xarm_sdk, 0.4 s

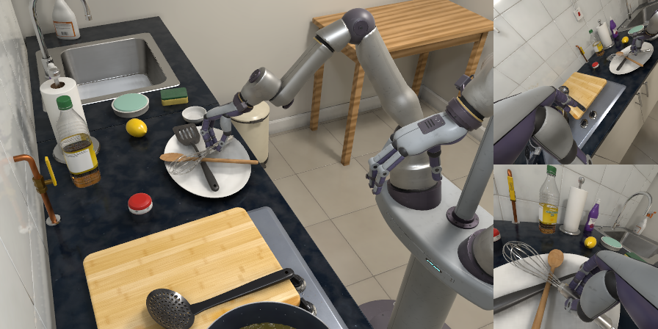R 556 -471 953, 28 19 -94, 63 -78 3, 16, tips 17 33 137, 24 66 138, 6 64 138, -13 61 134. L 381 119 1219, 0 0 -100, -93 37 0, 106, tips 17 12 136, 28 -115 137, 6 -116 138, -18 -116 134. Camera 943 616 1810, -32 -71 -63, -91 42 -1
right.set_servo_cartesian([556.0, -471.0, 953.2, 178.2, -19.6, 39.6])
right.set_gripper_position(126)
right.move_thumb(17.1, 33.0, 137.0)
right.move_index(23.8, 66.4, 137.7)
right.move_middle(5.5, 63.9, 138.0)
right.move_ring(-12.6, 60.8, 134.2)
left.set_servo_cartesian([381.4, 118.5, 1219.0, -179.9, -0.1, -111.4])
left.set_gripper_position(850)
left.move_thumb(16.6, 12.1, 135.8)
left.move_index(28.4, -114.9, 137.3)
left.move_middle(5.5, -115.6, 137.8)
left.move_ring(-17.6, -116.0, 133.8)

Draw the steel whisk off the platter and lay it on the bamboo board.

right.set_servo_cartesian([554.7, -471.5, 958.2, 178.2, -19.6, 39.6])
right.set_gripper_position(4)
right.move_thumb(19.2, 60.3, 128.0)
right.move_index(22.7, 50.9, 132.6)
right.move_middle(5.5, 53.6, 134.0)
right.move_ring(-12.6, 55.5, 132.1)
